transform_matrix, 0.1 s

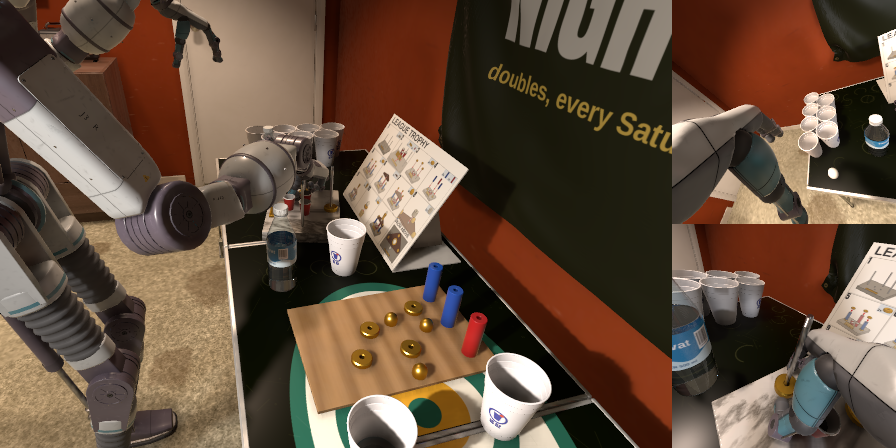R 591 279 30, -13 32 -94, 91 42 2, 32, tips 24 22 133, 24 94 135, 8 54 89. L 314 581 374, 2 2 -100, -87 -50 -3, 119, tips 21 14 152, 30 -130 154, 6 -130 154. Base. Camera 333 -846 624, 26 81 -52, 96 -28 5
right matrix: -0.401 0.907 -0.132 0.591 0.848 0.422 0.321 0.279 0.346 0.017 -0.938 0.030; gripper: 0.032; thumb: 0.024 0.022 0.133; index: 0.024 0.094 0.135; middle: 0.008 0.054 0.089
left matrix: 0.500 -0.866 0.018 0.314 -0.866 -0.500 0.021 0.581 -0.009 -0.026 -1.000 0.374; gripper: 0.119; thumb: 0.021 0.014 0.152; index: 0.030 -0.130 0.154; middle: 0.006 -0.130 0.154
base: 0.000 0.000 0.000

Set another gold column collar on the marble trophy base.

right matrix: -0.402 0.906 -0.130 0.590 0.848 0.422 0.321 0.279 0.346 0.018 -0.938 0.029; gripper: 0.033; thumb: 0.024 0.021 0.134; index: 0.024 0.092 0.135; middle: 0.008 0.054 0.093
left matrix: 0.498 -0.867 0.017 0.314 -0.867 -0.498 0.020 0.581 -0.009 -0.024 -1.000 0.374
